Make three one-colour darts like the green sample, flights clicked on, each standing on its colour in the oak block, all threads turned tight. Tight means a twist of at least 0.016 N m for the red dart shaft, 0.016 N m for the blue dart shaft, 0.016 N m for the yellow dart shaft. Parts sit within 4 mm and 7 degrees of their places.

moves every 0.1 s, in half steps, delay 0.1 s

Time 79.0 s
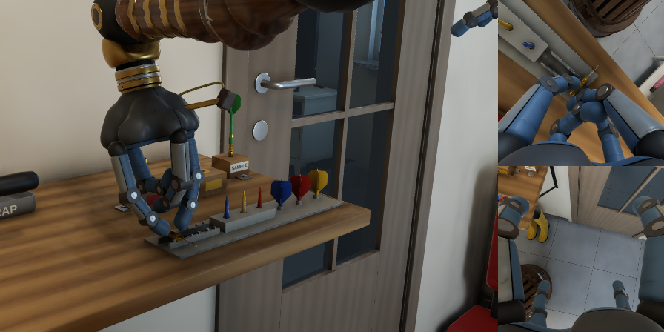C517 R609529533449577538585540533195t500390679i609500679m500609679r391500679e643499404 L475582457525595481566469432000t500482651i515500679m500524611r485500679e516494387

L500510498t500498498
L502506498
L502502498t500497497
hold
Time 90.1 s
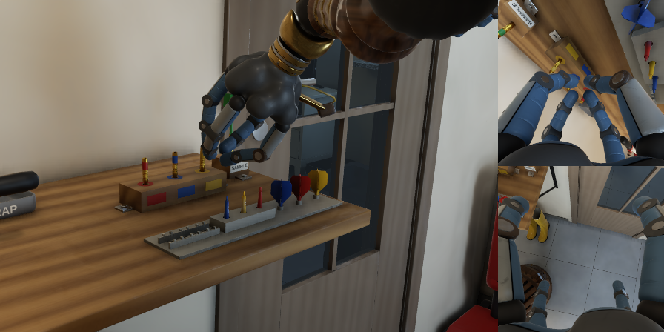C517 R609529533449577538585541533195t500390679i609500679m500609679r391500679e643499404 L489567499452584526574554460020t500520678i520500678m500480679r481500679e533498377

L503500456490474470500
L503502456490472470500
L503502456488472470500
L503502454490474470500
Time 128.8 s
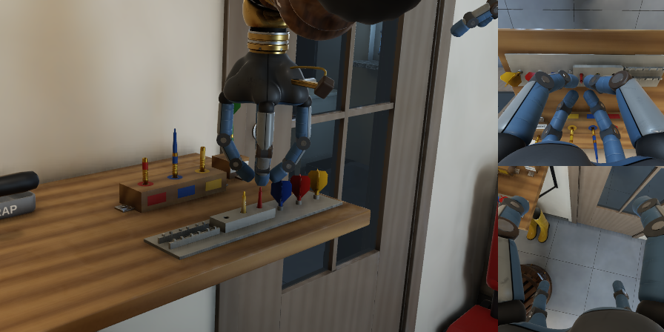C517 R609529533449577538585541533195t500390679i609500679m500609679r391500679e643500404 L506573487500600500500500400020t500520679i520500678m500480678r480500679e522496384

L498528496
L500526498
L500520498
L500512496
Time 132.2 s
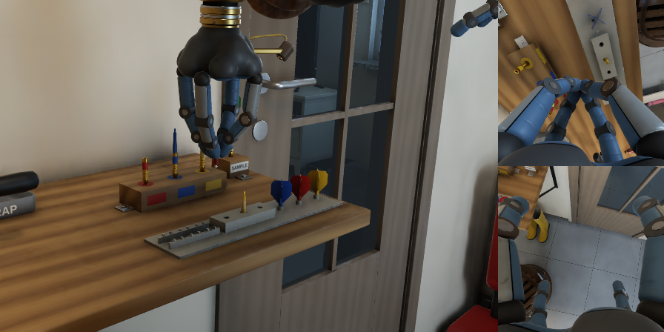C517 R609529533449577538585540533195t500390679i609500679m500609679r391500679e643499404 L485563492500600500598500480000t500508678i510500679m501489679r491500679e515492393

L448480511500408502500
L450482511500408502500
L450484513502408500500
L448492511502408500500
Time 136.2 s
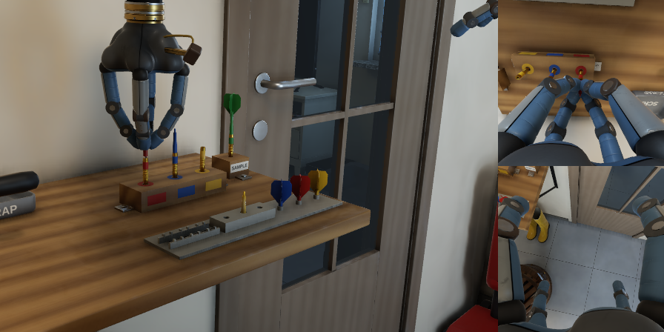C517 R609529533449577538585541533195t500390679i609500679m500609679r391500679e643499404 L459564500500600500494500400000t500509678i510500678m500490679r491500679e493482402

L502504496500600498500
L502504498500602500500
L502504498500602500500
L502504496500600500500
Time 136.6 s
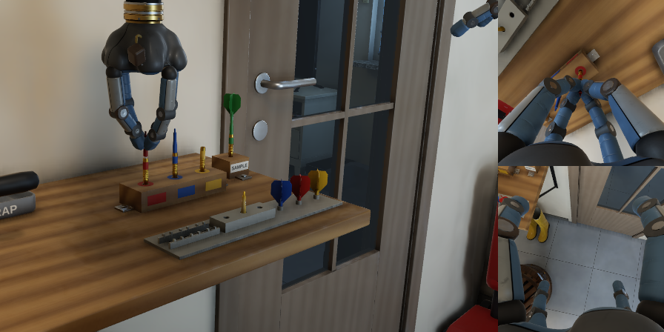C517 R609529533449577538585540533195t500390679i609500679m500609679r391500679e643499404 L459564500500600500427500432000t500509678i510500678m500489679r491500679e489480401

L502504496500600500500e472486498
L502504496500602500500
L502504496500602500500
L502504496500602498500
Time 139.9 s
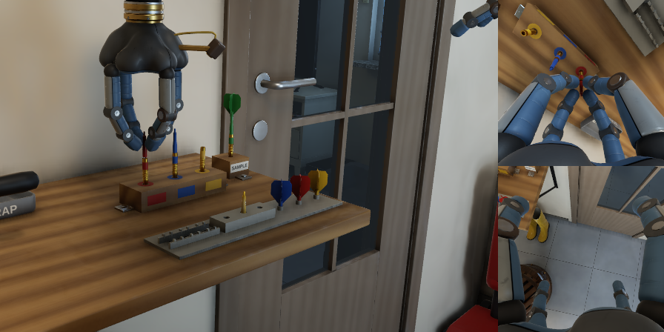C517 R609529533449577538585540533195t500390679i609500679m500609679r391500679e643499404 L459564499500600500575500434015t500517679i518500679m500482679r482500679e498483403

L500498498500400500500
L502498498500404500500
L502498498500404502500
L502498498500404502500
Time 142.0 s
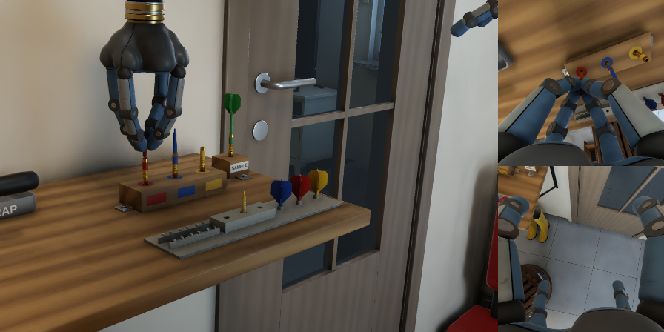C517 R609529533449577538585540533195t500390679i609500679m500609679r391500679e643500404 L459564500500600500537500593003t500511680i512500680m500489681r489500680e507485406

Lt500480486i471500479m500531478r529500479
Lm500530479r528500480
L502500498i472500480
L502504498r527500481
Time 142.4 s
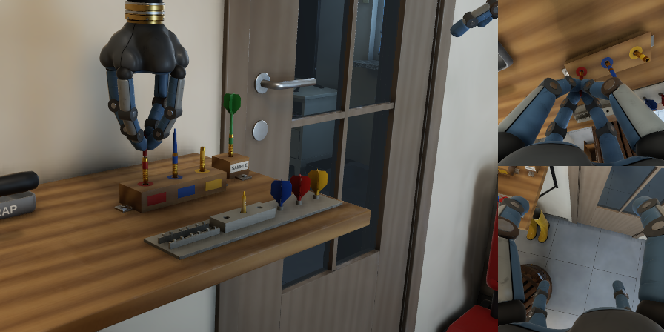C517 R609529533449577538585540533195t500390679i609500679m500609679r391500679e643500404 L459564500500600500537500593000t500510678i510500678m500490679r490500678e507485406

L500504498500526500500
L500504498500566500500
L502504496500592500500
L502502496500600498500
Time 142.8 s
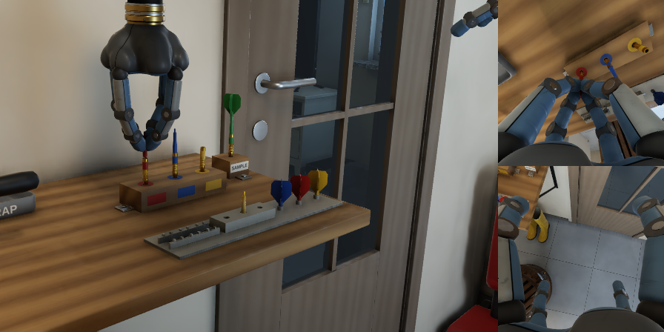C517 R609529533449577538585541533195t500390679i609500679m500609679r391500679e643500404 L459565500499600500557500582000t500510678i510500678m500490679r490500678e506484406

L500502498500600498500
L500504498500600500500e476494496
L502502496500600500500
L500502496500600498500
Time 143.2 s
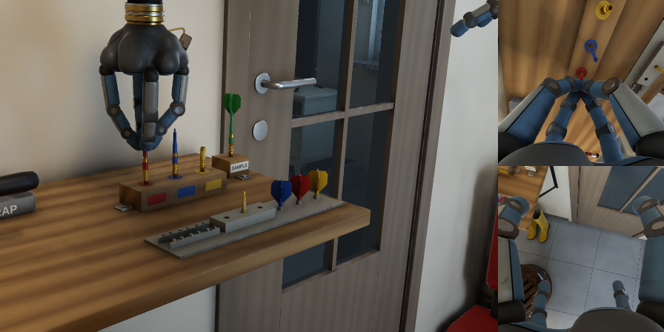C517 R609529533449577538585541533195t500390679i609500679m500609679r391500679e643500404 L459565500499600500598501521000t500510678i510500678m500490679r490500678e503484405

L502504496500600498500
L502502496500600500500
L502502496500600500500
L500502498500600498500
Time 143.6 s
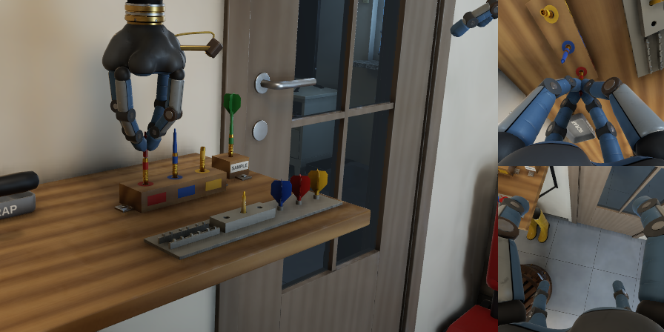C517 R609529533449577538585540533195t500390679i609500679m500609679r391500679e643500404 L459565500500600500585500448000t500510678i510500678m500490679r490500678e500484403

L500502498500600498500
L500502496500600500500e476488498
L500502496500598500500
L502502496500598500500
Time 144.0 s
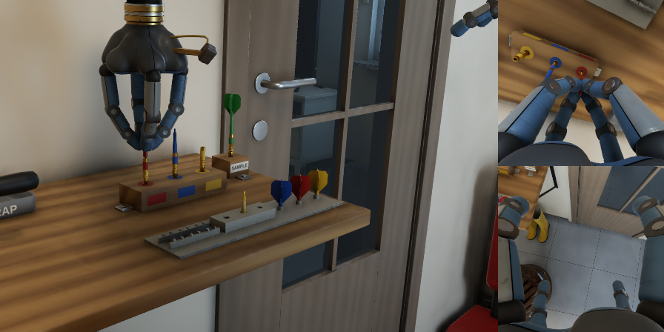C517 R609529533449577538585541533195t500390679i609500679m500609679r391500679e643499404 L459565500500600500517500401000t500510678i510500678m500490679r490500678e495482402

L502502496500600500500
L500502498500600500500
L500502498500600500500i473499481m499530479r527501482
L502502496500602500500
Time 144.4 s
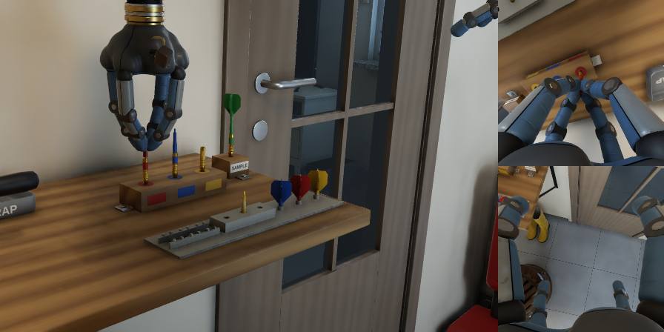C517 R609529533449577538585541533195t500390679i609500679m500609679r391500679e643499404 L459565500500600500445500416000t500510678i510500678m500490679r490500678e491481401

L502502496500602500500e470486500
L500502496500604500500
L500502496500604500500
L500502498500604500500
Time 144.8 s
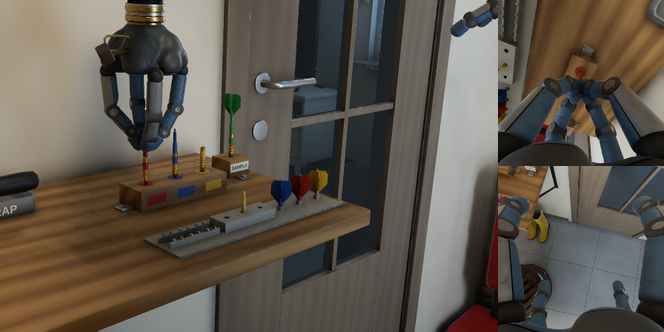C517 R609529533449577538585541533195t500390679i609500679m500609679r391500679e643499404 L459565500500600500405500470000t500510678i510500678m500490679r490500678e486479400

L500502498500604500500
L500502496500606500500
L502502496500604500500
L502502498500572498500
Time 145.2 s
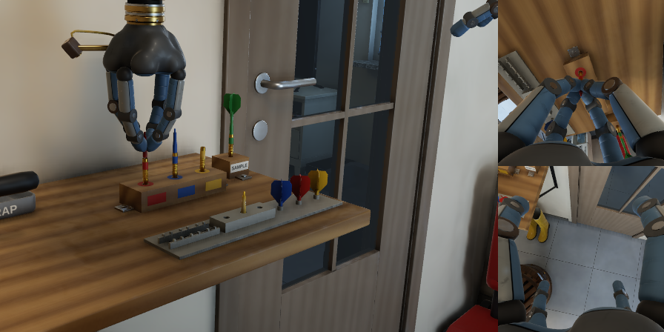C517 R609529533449577538585540533195t500390679i609500679m500609679r391500679e643499404 L459565500500600500417500555000t500510678i510500678m500490679r491500678e480476399

L500502498500530498500
hold
hold
L502500498t500483489i475498483m499527481r524501484
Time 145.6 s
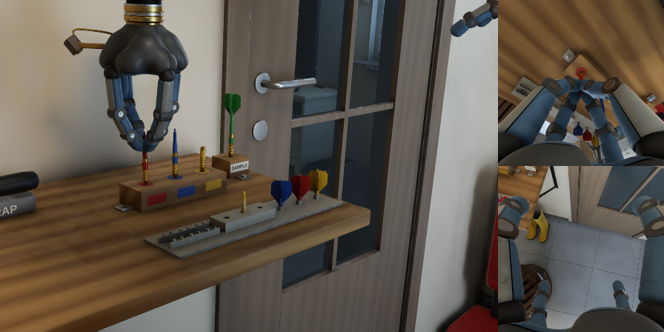C517 R609529533449577538585540533195t500390679i609500679m500609679r391500679e643499404 L459565500500600499431501573000t500510678i510500678m500490679r490500678e479475399

L502498498t500492495i488499493m500513492r511501493
Lt500501500i500501500m500499500r499500500
L502498498i501500500
Lt500501500i501500500m500499500r499500500
L502498498500494502500t500502499i502500499m500498499r499500499
L502498498500458502500t500503499i503500499m500497499r497500499
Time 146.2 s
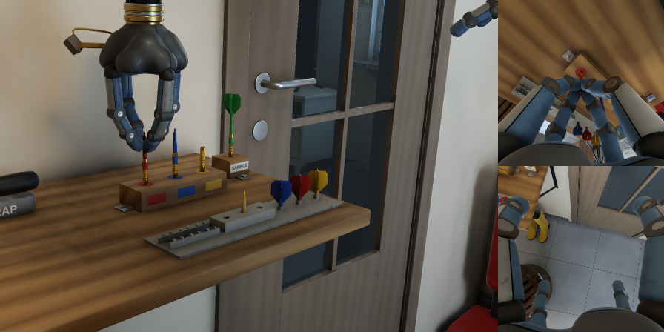C517 R609529533449577538585540533195t500390679i609500679m500609679r391500679e643499404 L459565500500600500431501572004t500512679i512501679m500488680r488500679e479475399

L502498498500420500500t500505500i505499500m500494500r494500500
L502498498500402500500m500495500e518508508
L502498498500398500500t500502501r497500501
L502498498500398500500i501500500m500499500
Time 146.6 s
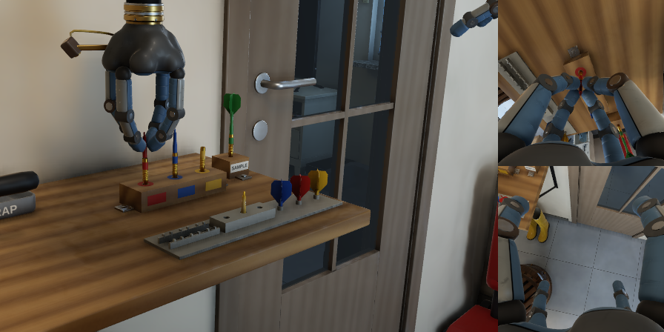C517 R609529533449577538585540533195t500390679i609500679m500609679r391500679e643499404 L459565500500600500405500530014t500517678i516500679m500483679r484500678e482477399

L502498498500400502500
L502498496500400502500
L502498498500400500500
L502498498500398500500
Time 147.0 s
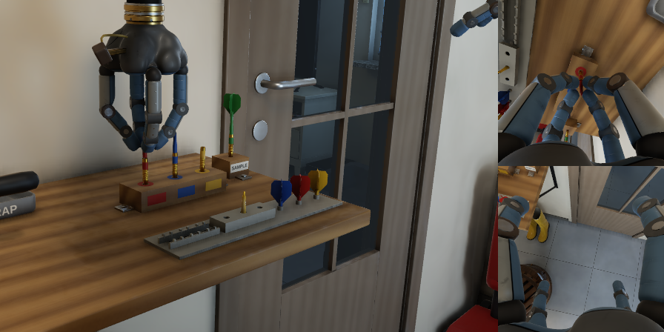C517 R609529533449577538585540533195t500390679i609500679m500609679r391500679e643499404 L459565499500600500411500454015t500517679i517500679m500482679r483500679e488480400

L502500498500398500500
L502500498500400500500
L502498498498400500500e512500512
L502498498498400502500
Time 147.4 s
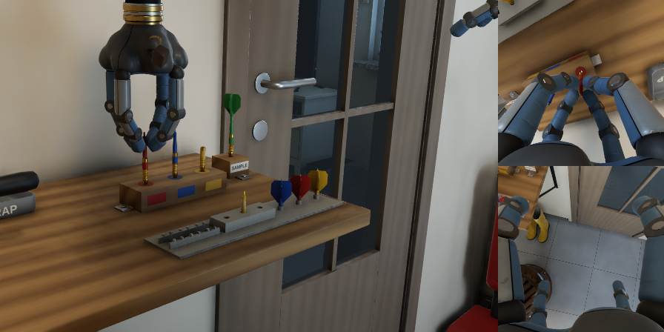C517 R609529533449577538585540533195t500390679i609500679m500609679r391500679e643500404 L459565499501600500478500403015t500517679i517500679m500482679r483500679e494482401

L500498498500400502500
L502498498500398500500
L502498498500398500500
L502498498500400500500
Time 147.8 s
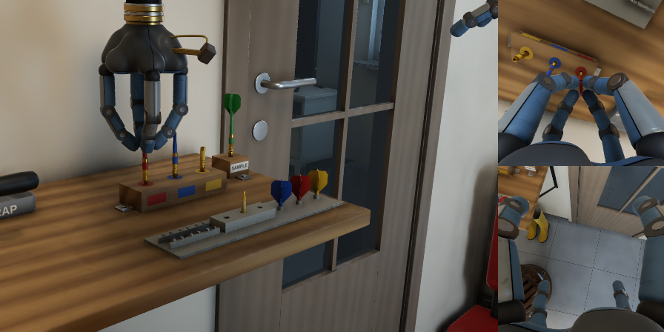C517 R609529533449577538585540533195t500390679i609500679m500609679r391500679e643500404 L459565500501600500544500410015t500517679i517500679m500482679r483500679e497483402

L500498498500400500500
L500498498500400502500e508498508
L502498498500398502500
L500498498500398502500
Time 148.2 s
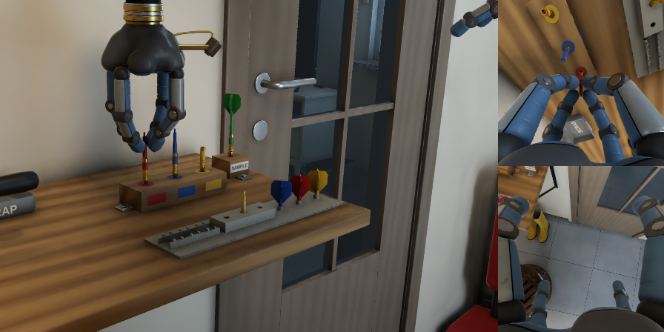C517 R609529533449577538585540533195t500390679i609500679m500609679r391500679e643499404 L459565500500600500594500466015t500517679i517500679m500482679r483500679e500484404

L502498498500402500500
L502500498500404500500
L502500498500404500500
L502498498500404502500
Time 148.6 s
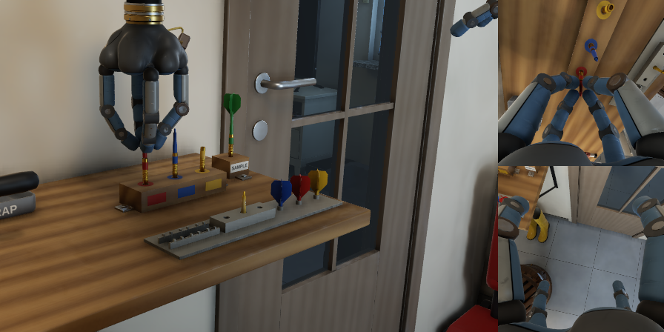C517 R609529533449577538585540533195t500390679i609500679m500609679r391500679e643499404 L459565500500600500592500540015t500517679i517500679m500482679r483500679e504484405

L502496498500404502500
L500498496500404502500
L500498496500422500500
L502498498500460500500
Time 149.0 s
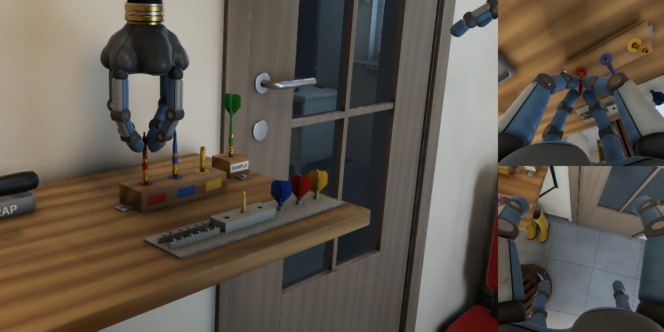C517 R609529533449577538585540533195t500390679i609500679m500609679r391500679e643499404 L459565499500600500534500594015t500517679i517500679m500482679r483500679e508485407

hold
hold
L500498498
Lt500495500i496500500m500505500r505500500
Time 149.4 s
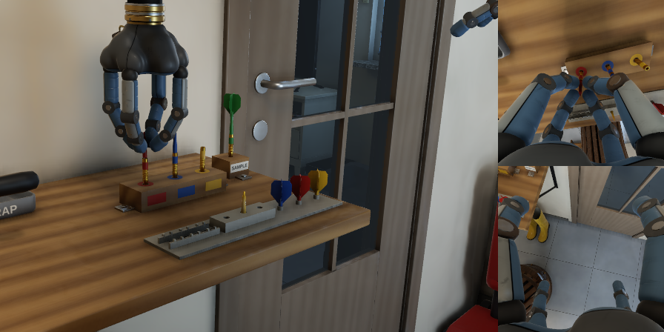C517 R609529533449577538585540533195t500390679i609500679m500609679r391500679e643499404 L459565499500600499524500597015t500517679i517500679m500482679r483500679e508485407

hold
Lt500494500i495500500m500505500r506500500
Lt500494500i495500500m500506500r506500500
Lt500494500i495500500m500506500r506500500
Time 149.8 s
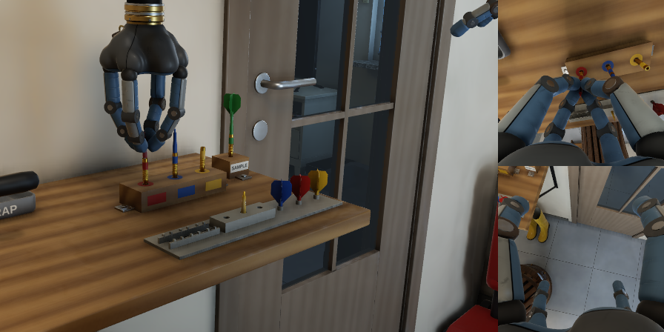C517 R609529533449577538585540533195t500390679i609500679m500609679r391500679e643499404 L459565499500600500524500597006t500512680i513500679m500487679r487500680e508484407

Lt500498499i494500499m500504499r507500499
Lt500495497i495500497m500507496r507500496
Lt500487492i484500490m500518489r518500489
Lt500480488i474500482m499527482r527500481
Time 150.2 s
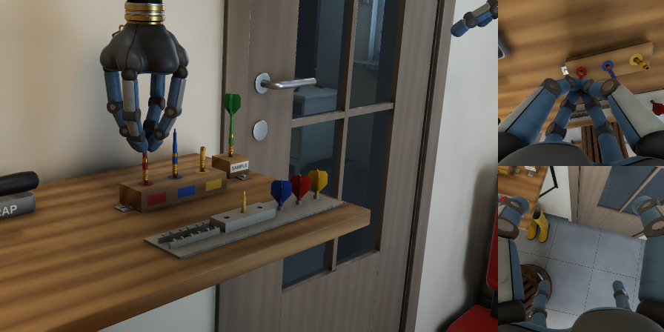C517 R609529533449577538585540533195t500390679i609500679m500609679r391500679e643499404 L459565499500600499524501597001t500510680i511500679m501489680r490500680e508484407

Lt500477485i470500479m499531478r531500477
L500500498t500478486i471500479
L502504498t500479486r530501478
L502506498502520500500
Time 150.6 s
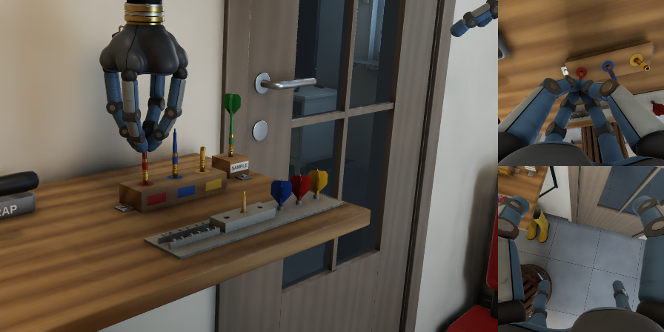C517 R609529533449577538585540533195t500390679i609500679m500609679r391500679e643499404 L459565500500600500524500597000t500508679i510499679m501489680r491499679e508484407

L500506498502560500500e484496496
L500504496500590500500
L498504496500600500500
L500504498500602500500
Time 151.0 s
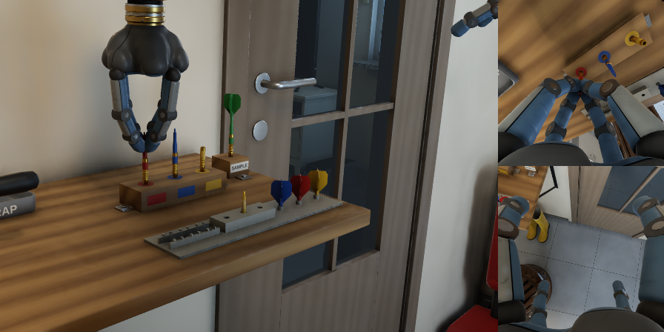C517 R609529533449577538585541533195t500390679i609500679m500609679r391500679e643499404 L459565500500600500567500574000t500508679i510500679m501489679r491500679e506484406

L500504498500602500500
L500504498500602500500
L500504496500602500500
L500504496500602500500
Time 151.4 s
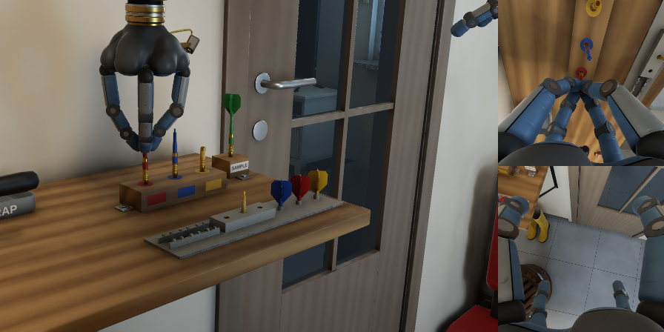C517 R609529533449577538585541533195t500390679i609500679m500609679r391500679e643499404 L459565500499600500600501507000t500508679i510500679m501489679r491500679e503484405

L500504498500602498500e476494496
L500504498500602498500
L500504498500602500500
L500504498500604500500
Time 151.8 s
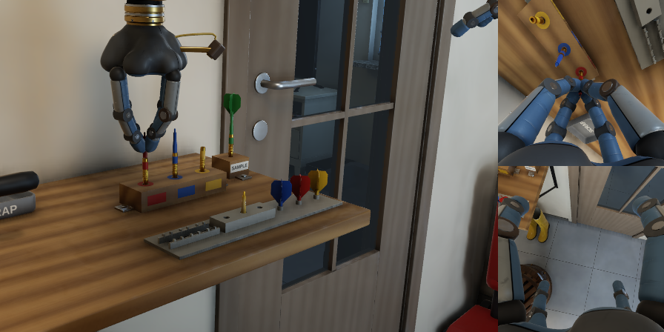C517 R609529533449577538585540533195t500390679i609500679m500609679r391500679e643500404 L459565500500600500570500429000t500508679i510500679m501489679r491500680e498483403

L500504498500604500500
L502504498500602498500
L502504498500602498500e474488498
L502504498500602500500
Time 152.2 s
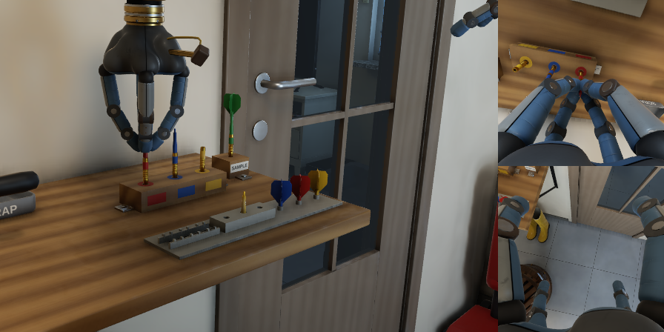C517 R609529533449577538585541533195t500390679i609500679m500609679r391500679e643500404 L459565500500600500500500400000t500508679i510500679m501489679r491500679e494482402

L500504496500602500500
L502504496500602500500
L502504498500602500500
L502504498500602500500
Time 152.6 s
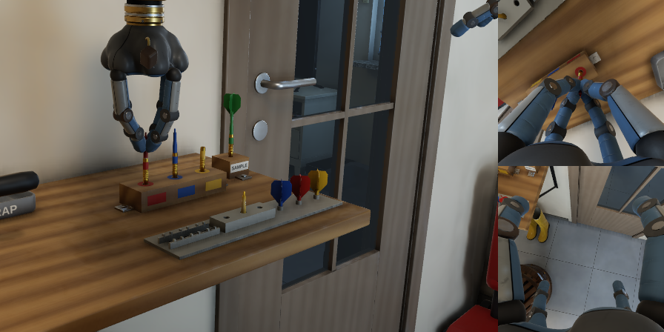C517 R609529533449577538585540533195t500390679i609500679m500609679r391500679e643499404 L459565500500600500430500428000t500508679i510500679m501489679r491500679e490481401

L500504496500602498500
L502504496500602498500e470484500
L502504496500602500500
L500504496500602500500
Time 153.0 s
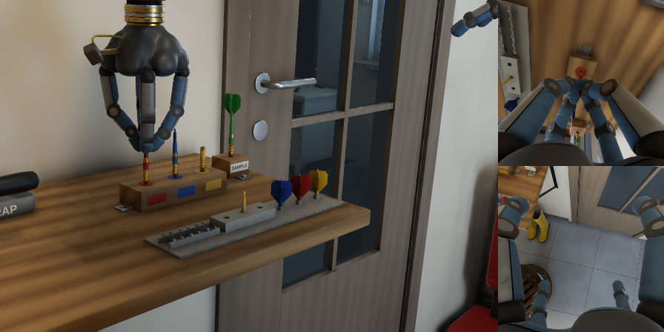C517 R609529533449577538585541533195t500390679i609500679m500609679r391500679e643500404 L459565500500600500400500497000t500508679i510500679m501489679r491500679e485478400

L502504496500602500500
L500504496500602500500
L502504496500594500500
L500504496500556500500
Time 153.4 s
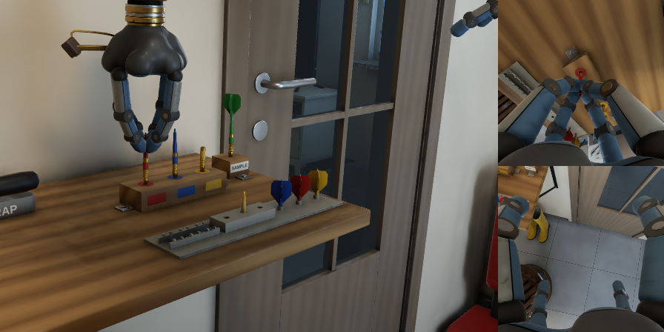C517 R609529533449577538585540533195t500390679i609500679m500609679r391500679e643500404 L459565500499600499425500566000t500508679i510500679m501489679r491500679e480475399

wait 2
Lt500480487i473500481m499530479r529501479
L502502498t500490494i487500492m499515491r515501491
L502498498t500501500i499500500m500501500r501500500
L502498498500502500500i501500500m500499500r499500500
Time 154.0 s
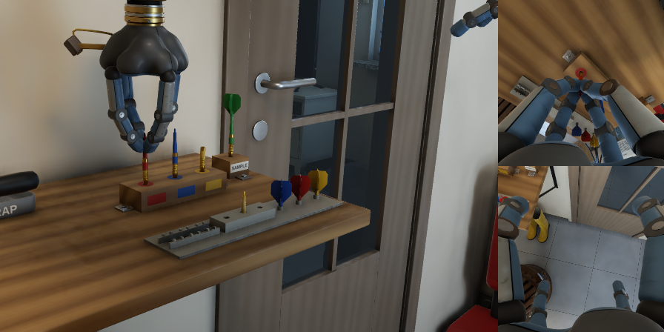C517 R609529533449577538585540533195t500390679i609500679m500609679r391500679e643500404 L459565500500600499430500571000t500509679i510500679m501489680r491500680e479475399

Lt500501500i501500500m500498500r499500500
L502498496t500501499i502500499m500498499r498500499
L502498496500492500500t500503499i503500499m500497499r497500499
L502498498500456500500t500507499i507500499m500494499r492500499
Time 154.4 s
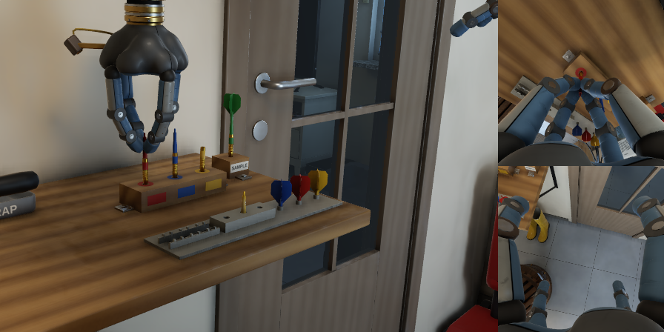C517 R609529533449577538585540533195t500390679i609500679m500609679r391500679e643500404 L459565499500600499430500572005t500511680i513500679m501487680r488500680e479475399

L502498498500418500500i505500500m500496500r494500499
L504498498500402500500t500503500i502500501r496500500
L502498498500398502500m499500500r499500500
L502498498500398502500i499500500e518506510
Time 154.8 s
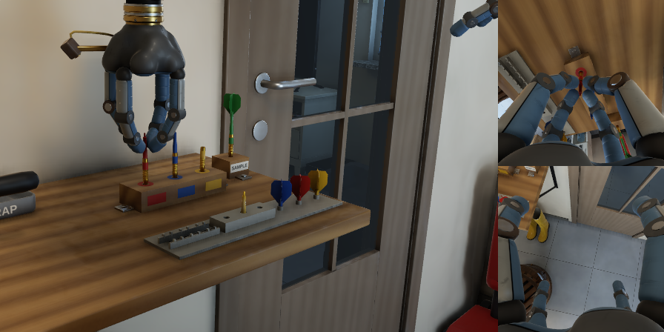C517 R609529533449577538585540533195t500390679i609500679m500609679r391500679e643500404 L459565499501600499404501528016t500518679i518500679m501482679r482500679e483477399

L502498498500398500500
L502500498500398500500
L500500498500398502500
L502498498500398502500
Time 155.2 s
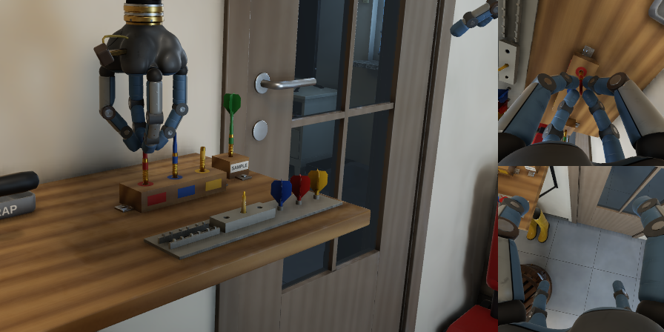C517 R609529533449577538585540533195t500390679i609500679m500609679r391500679e643499404 L459565499501600500412501452015t500517679i517500679m500482679r482500679e488480400

L502498498500398500500
L502498498500398500500
L502498498500398500500
L502498498500400500500
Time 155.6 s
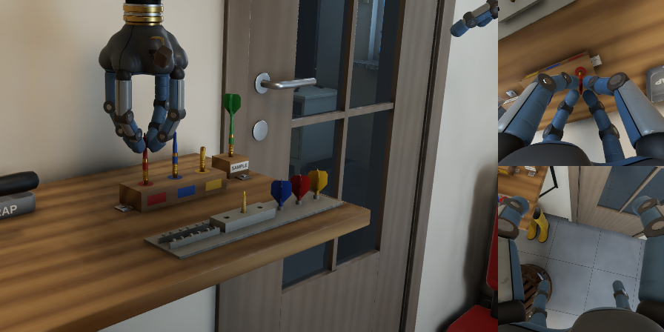C517 R609529533449577538585540533195t500390679i609500679m500609679r391500679e643499404 L459565499501600500481500402015t500517679i517500679m500482679r482500679e495482401

L500498498500400500500e510500510
L502500498500398500500
L502498498500400500500
L502498498500402500500
